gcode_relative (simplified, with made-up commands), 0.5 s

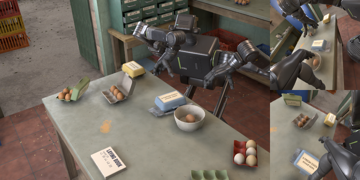R 535 13 175, 36 20 -91, -45 -82 -35, 96, tips 15 -36 106, 22 129 107, 4 130 108, -12 131 104, -31 125 84. L 528 301 194, 0 0 -100, -17 99 0, 96, tips 15 12 123, 21 -105 125, 4 -106 126, -13 -107 122, -28 -104 102. Camera 1728 624 944, -71 -47 -53, -51 85 -8

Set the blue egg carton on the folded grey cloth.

T1 G91 G1 X-2.9 Y-11.8 Z10.7
T2 G91 G1 X0.0 Y0.1 Z-0.1
